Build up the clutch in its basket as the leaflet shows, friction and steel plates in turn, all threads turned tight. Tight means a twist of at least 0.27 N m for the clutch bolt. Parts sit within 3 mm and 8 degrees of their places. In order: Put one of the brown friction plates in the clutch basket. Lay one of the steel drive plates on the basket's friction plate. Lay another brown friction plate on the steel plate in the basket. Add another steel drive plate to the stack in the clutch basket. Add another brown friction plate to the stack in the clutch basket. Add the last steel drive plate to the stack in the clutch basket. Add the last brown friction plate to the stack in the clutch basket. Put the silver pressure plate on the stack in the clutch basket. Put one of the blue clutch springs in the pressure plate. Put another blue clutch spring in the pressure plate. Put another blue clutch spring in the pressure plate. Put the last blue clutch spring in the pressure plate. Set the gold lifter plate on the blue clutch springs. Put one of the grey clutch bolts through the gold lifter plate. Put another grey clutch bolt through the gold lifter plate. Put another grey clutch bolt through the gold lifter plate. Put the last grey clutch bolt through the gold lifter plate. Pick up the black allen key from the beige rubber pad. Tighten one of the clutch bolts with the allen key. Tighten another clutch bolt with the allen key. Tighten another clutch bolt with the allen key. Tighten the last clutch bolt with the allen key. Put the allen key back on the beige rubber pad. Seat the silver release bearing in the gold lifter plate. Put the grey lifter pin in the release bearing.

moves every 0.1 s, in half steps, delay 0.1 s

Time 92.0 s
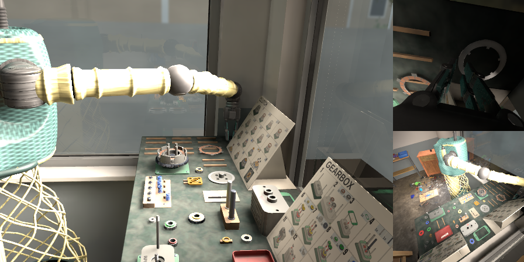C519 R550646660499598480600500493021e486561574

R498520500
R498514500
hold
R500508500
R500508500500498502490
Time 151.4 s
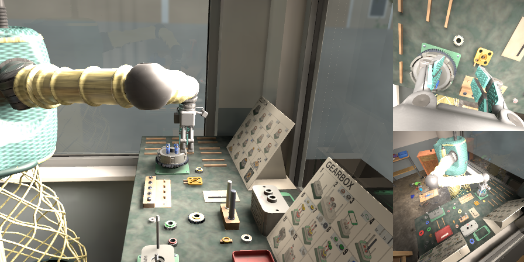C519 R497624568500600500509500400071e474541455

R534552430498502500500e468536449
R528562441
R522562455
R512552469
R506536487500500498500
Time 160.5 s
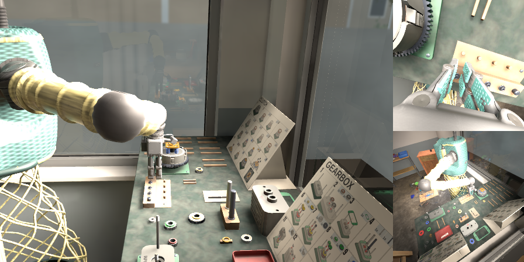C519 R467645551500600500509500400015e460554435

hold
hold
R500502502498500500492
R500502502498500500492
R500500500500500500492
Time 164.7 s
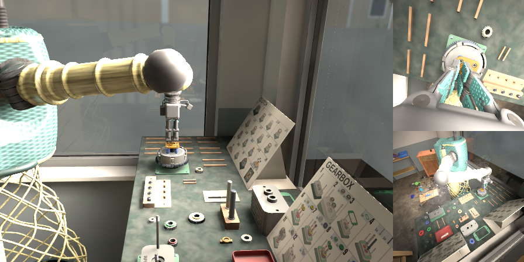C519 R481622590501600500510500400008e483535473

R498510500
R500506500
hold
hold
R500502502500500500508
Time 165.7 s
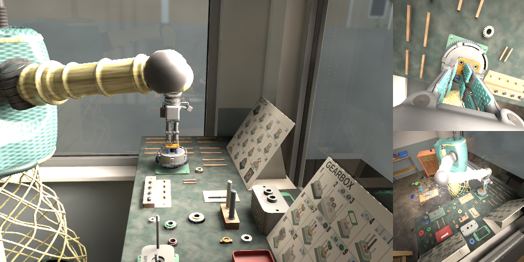C519 R481624590500600500510500400016e483536474

R497480494500500500506e495504489
R494486483
R489490462
R482494435
R477496416
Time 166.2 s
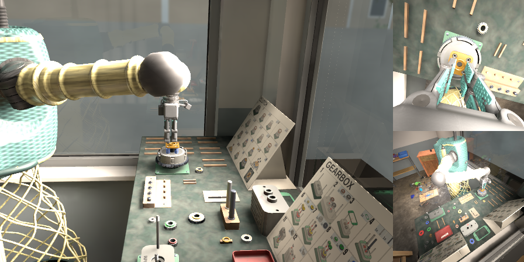C519 R479620584500600500510500400022e480536468

R474498406
R473506404
R473518404e431552400
R474532408e429560410
R475546412
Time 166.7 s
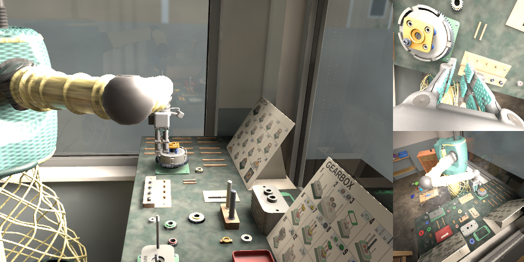C519 R472623557501600500510500400022e464546441

R480554423
R482556437
R487546458
R494530483
R498518498
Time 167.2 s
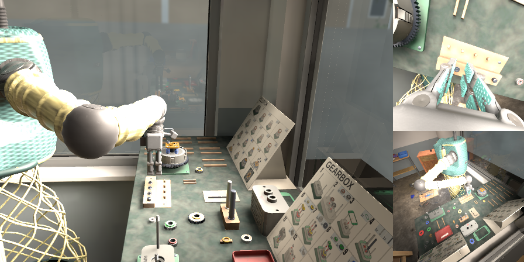C519 R468636540500600500510500400022e447559424

R500510502
R500506500
hold
hold
hold
hold
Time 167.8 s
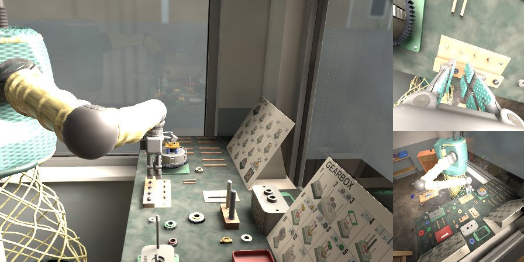C519 R468639540500600500510500400022e447559424

hold
R498506502500502500493
R498514502
R500522502
R498526502
R498524502
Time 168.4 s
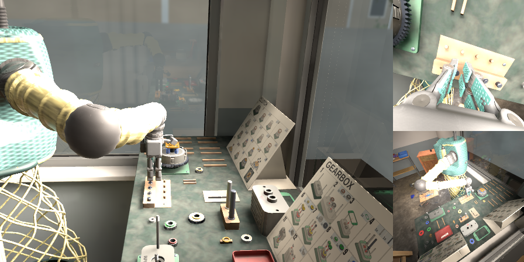C519 R468643540500600500509500400015e448559424

R500516502
R500506502
R500502500
R498500500500500500485
hold
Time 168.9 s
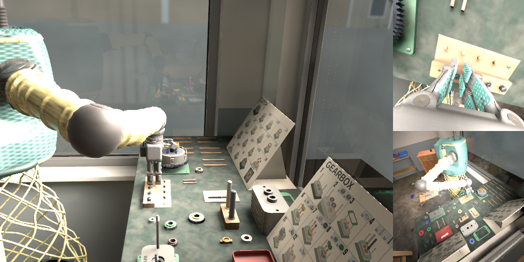C519 R468646540500600500509500400015e449559425

hold
hold
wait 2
R500490500
R500478502
R501470506
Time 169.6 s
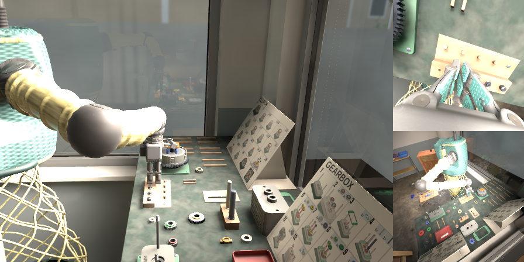C519 R467645540500600500509500400008e449559425

R502466512
R508458527
R514448544
R519438557
R520432563
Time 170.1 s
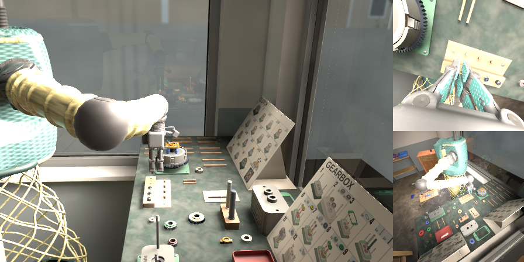C519 R469634546500600500509500400008e453555429

R521434567e553456560
R523440572e552458563
R526458580
R529476587
R527490582
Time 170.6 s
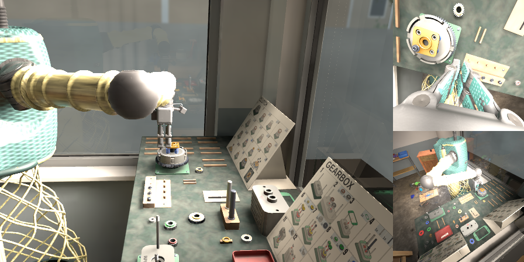C519 R476618565500600499509499400008e468542447

R521498569
R512504544
R506508519
R503508506
R501506504
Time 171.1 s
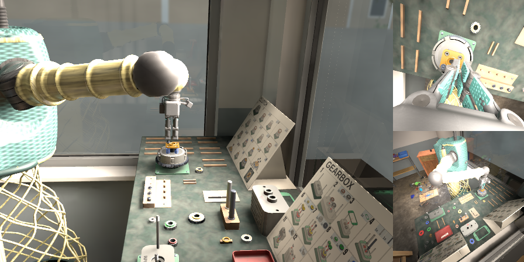C519 R481617581500600499509499400008e478535463

R499504504e502508500
hold
hold
R500500500
hold
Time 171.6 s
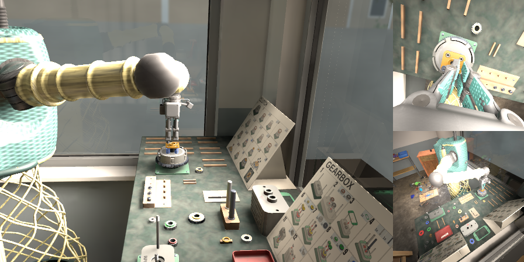C519 R481618581500600500509500400008e478536464

hold
hold
R498510500
R498518500
R500516500
R500510500
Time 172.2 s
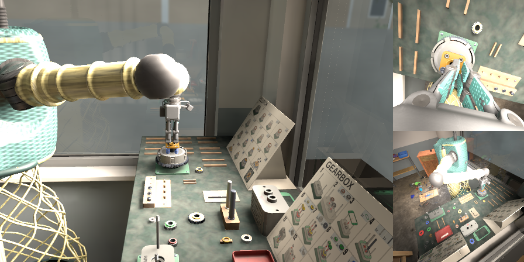C519 R481621581500600500509500400008e479537464

R498508500
R498508502
R500510502
R500510500
R500506500
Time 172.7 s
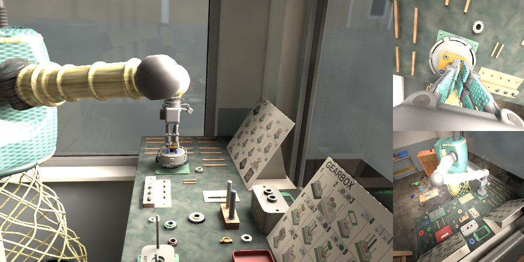C519 R481624581500600500509500400008e479538465

hold
hold
R500502500500500500510
R500502500500500500508
hold
R500502502
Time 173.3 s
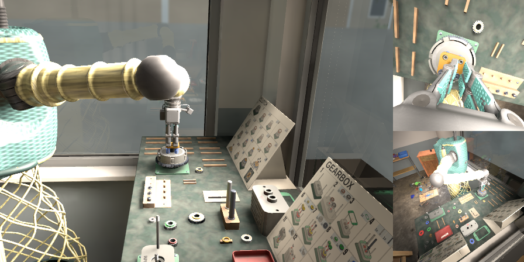C519 R481624581500600500509500400017e479538465

R500496502
R500486502
R497480494500500500506
R492482481
R487488460
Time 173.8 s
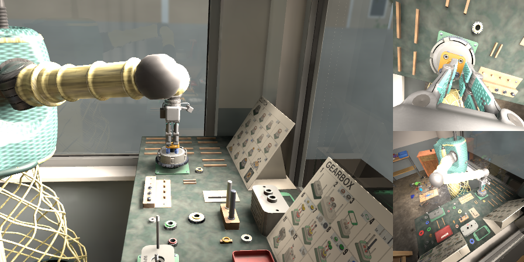C519 R481622581500600500509500400017e478537464

R482494435e461526428
R479500414e446540408
R477506404
R475516404
R474530406
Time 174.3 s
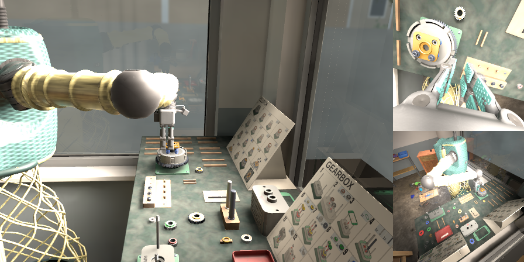C519 R476621562500600500509500400022e466545443

R474538408
R474542408
R479542418
R483544433
R488538456
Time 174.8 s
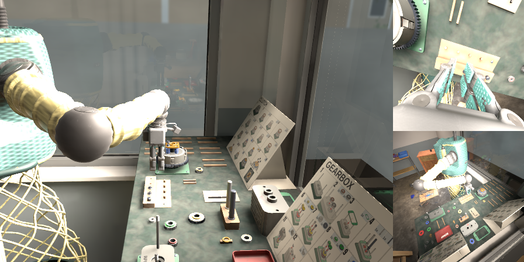C519 R470631536500600500509500400022e442561420

R494526481
R499516496
R500512500
hold
R498502502
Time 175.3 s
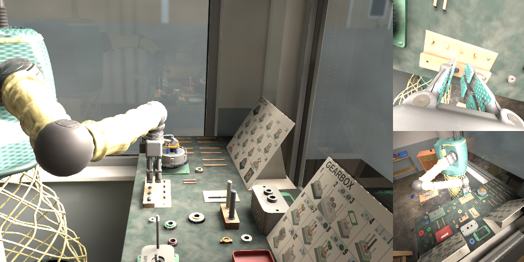C519 R468638530500600500509500400022e435565415

hold
hold
hold
hold
R500506500500500500493
R500514502
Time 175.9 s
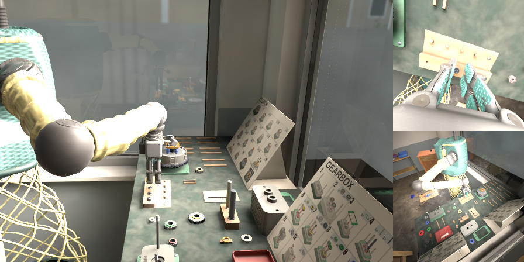C519 R468639530500600500509500400022e436565415

R500522502500498498500
R500526502
R498522500500500500500
R498516502
R500508502
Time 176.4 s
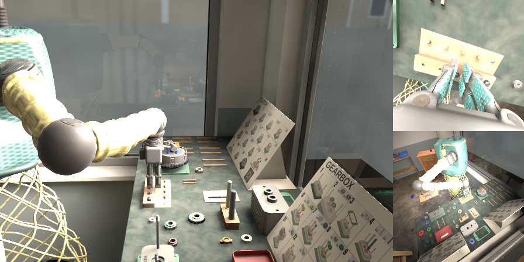C519 R468645530500600500509500400015e437565416

R500502500
R500500500
R500500500500500500485
hold
hold
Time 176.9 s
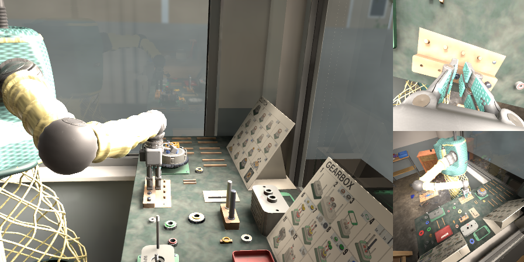C519 R468646530500600500509500400014e437565416

hold
hold
hold
R500488502
R500476502
R501468506
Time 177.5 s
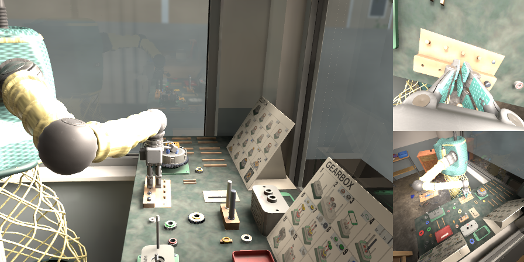C519 R469644530500600500509500400008e437565416

R504466519
R513460540
R520452559
R524444574
R526438580
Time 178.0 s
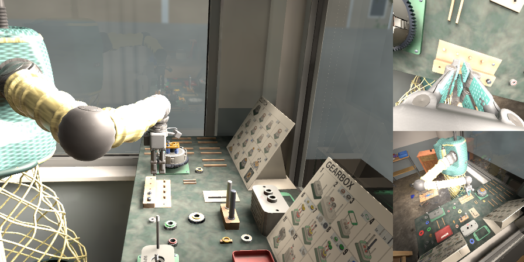C519 R472633540500600500509499400008e445560422

R525438582
R527442582e567448576
R530454589e566454579
R532470595
R533484597
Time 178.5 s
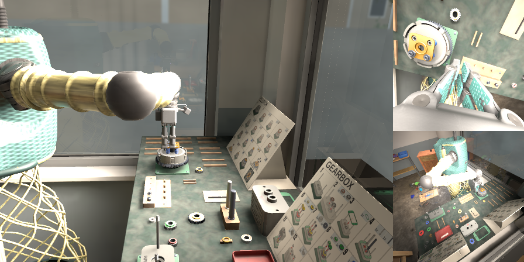C519 R480618564500600499509499400008e466544443

R533492599
R530498593
R528502580e538484578
R517506551
R509510523
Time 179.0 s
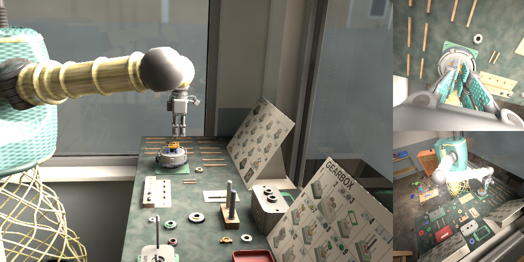C519 R488616589500600499509499400008e481534470

R503508508
R501506504
hold
hold
hold
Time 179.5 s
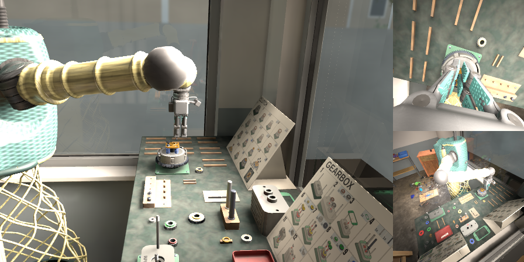C519 R489618591500600500509500400008e483534474

hold
hold
hold
R500512500
R500522500
R500518502
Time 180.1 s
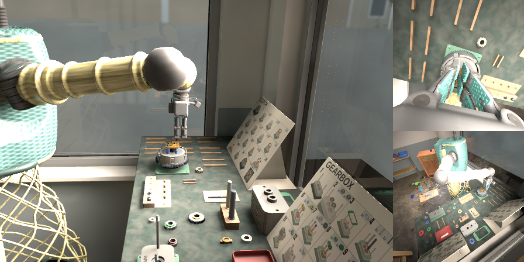C519 R489621590500600500509500400008e483534474

R498510502
R498508500
R498508500
R498514500
R498518500
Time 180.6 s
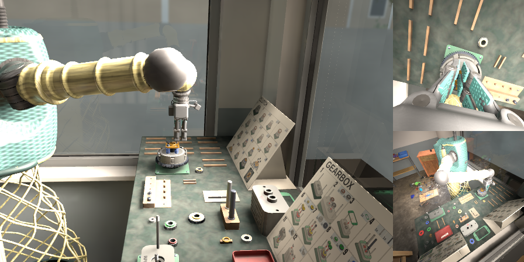C519 R489622591500600500509500400008e483535474

hold
hold
hold
hold
R500502500500500500510
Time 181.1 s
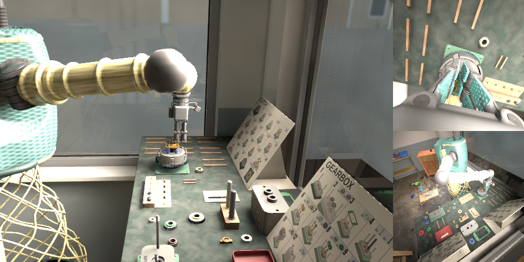C519 R489624591500600500509500400008e483535475

R500502500500500500508
hold
hold
R500498502
R500486502
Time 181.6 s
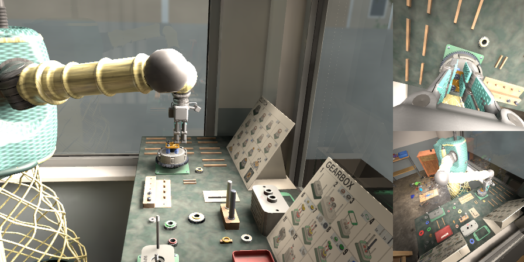C519 R489624591500600500509500400016e483535475

R499480494500500498506e495500491
R494480483e491504479
R489486464500500500500e483506461
R482494441e472512440
R476498420e459522416
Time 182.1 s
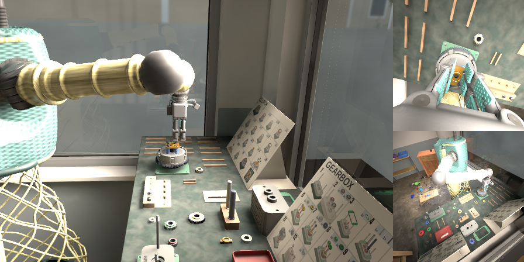C519 R487620585500600500509500400022e481536469

R474498408e448530404
R471500403e441536401
R471504403e434542402
R470512405
R472522405
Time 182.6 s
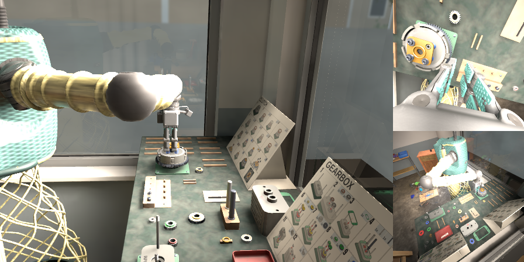C519 R480621559501600501509500400022e466545443

R474528408
R472532407
R472532407
R474532410
R476532420
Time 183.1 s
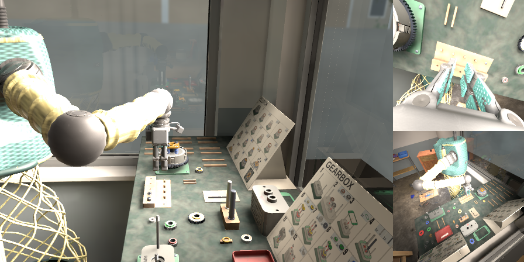C519 R473629533501600501509501400022e441561419

R480536435
R487532458
R494524483
R498516498
R500510502
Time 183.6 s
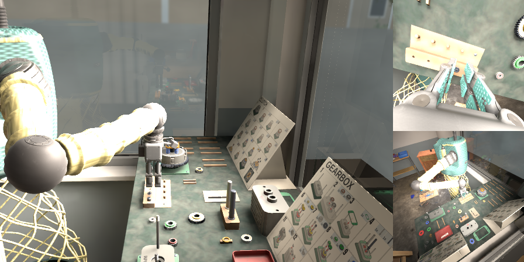C519 R469637520500600500509500400022e423572409

R500506500
hold
hold
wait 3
R498506502500500500493
R498514502
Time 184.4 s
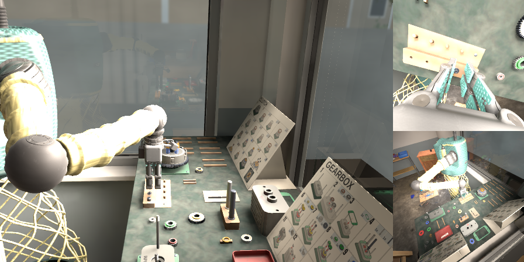C519 R469639520500600500509500400022e423572409

R500522502
R500528502
R500524502
R500514500
R498506500
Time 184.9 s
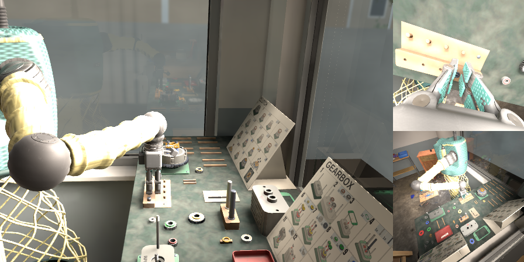C519 R469645520500600500509500400015e425571410

R498504502
hold
hold
R500498500500500500485
hold
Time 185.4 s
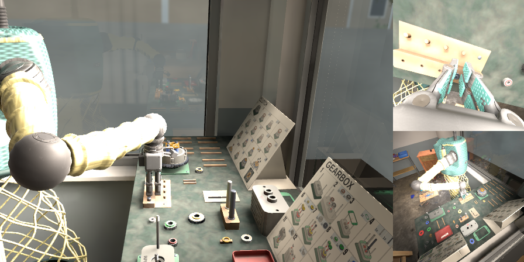C519 R469646520500600500509500400015e425571410

hold
hold
hold
hold
R498488502
R500476502
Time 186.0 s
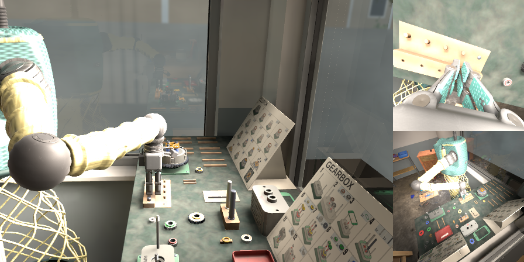C519 R469646520500600500509500400008e425571410

R503470508
R506468517
R513466540
R520460563
R526454580
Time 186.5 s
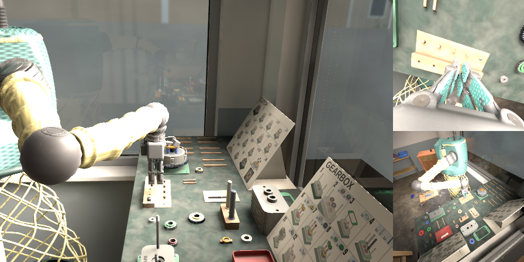C519 R471637527500600500509500400008e430569412

R529450587
R528448589
R528448589
R528452591e576440579
R530456593e571444584
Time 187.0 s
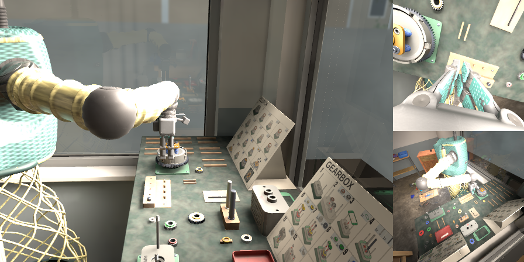C519 R479623551500600499509499400008e456551431

R530468595e567450586
R532480595e562454591
R530492591e555462590
R526498580e545474583
R517504553
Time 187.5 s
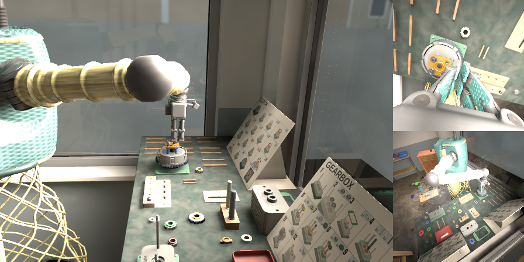C519 R488617576500600499509499400008e474537457

R507510525
R503510508
R501504504
R500502502
hold
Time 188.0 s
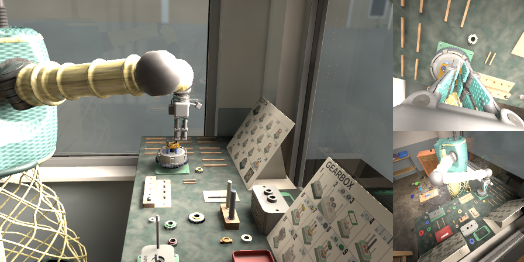C519 R490618582500600500509500400008e479535465

R498500500
hold
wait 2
R500508500
R500516500
R500514500
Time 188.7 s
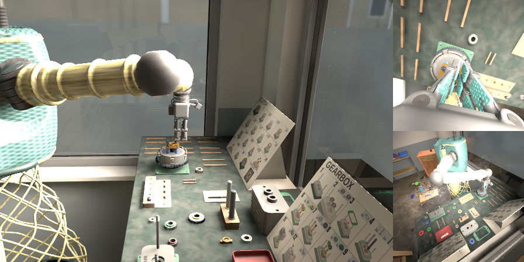C519 R490619582500600500509500400008e479535465

R500508500
R498508500
R498510502
R500510502
R500510500
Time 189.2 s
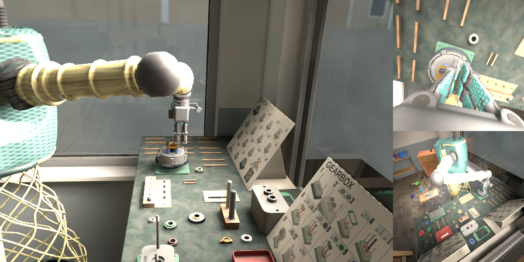C519 R490623582500600500509500400008e479536466

hold
hold
R500502500500502500510
R500502500500502500508
hold
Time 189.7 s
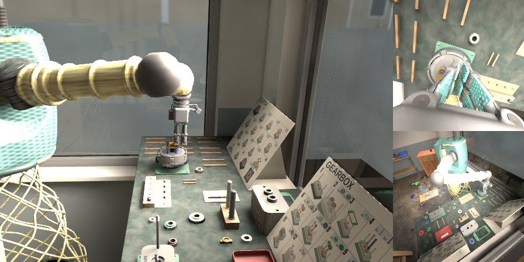C519 R490624582500600500509500400008e479536466

hold
R500498502
R500488502
R500480500498498500500
R503482492500492500500
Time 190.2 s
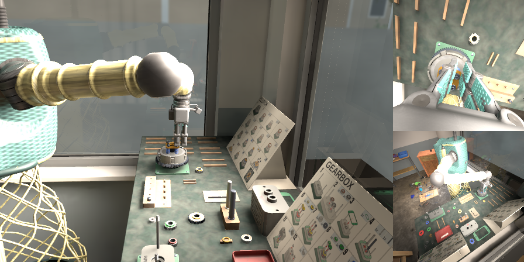C519 R490623582500600500508500400016e479536466

R510488483500482498500
R518492470501460496500e484516466
R523496463503440496500
R528500457503430496500
R530500454503428494500
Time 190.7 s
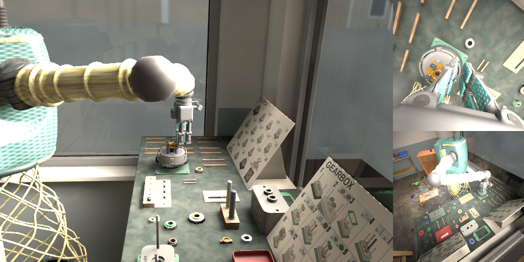C519 R494620576502600501537500407016e476538459

R529502451505428495500
R529508451504426497500e467528447
R529512451504426497500e468534451
R530516454504426497500
R528518453504428499500
